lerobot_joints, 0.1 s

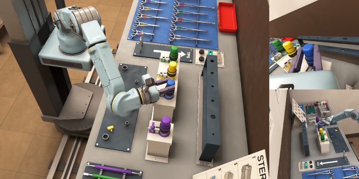R joints 52 53 0 72 67 103 21, 620 -405 187, 87 49 8, 49 -87 0, 28. Torso joints 492. Base. Camera 607 -1026 917, -12 62 -77, 98 19 0
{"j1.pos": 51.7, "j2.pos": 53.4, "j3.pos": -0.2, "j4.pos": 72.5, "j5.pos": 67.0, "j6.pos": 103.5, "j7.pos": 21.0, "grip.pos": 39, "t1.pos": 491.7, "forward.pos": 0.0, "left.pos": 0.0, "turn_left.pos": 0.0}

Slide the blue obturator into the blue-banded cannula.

{"j1.pos": 51.7, "j2.pos": 53.4, "j3.pos": -0.2, "j4.pos": 72.5, "j5.pos": 67.0, "j6.pos": 103.5, "j7.pos": 21.0, "grip.pos": 60, "t1.pos": 491.7, "forward.pos": 0.0, "left.pos": -0.2, "turn_left.pos": 0.0}
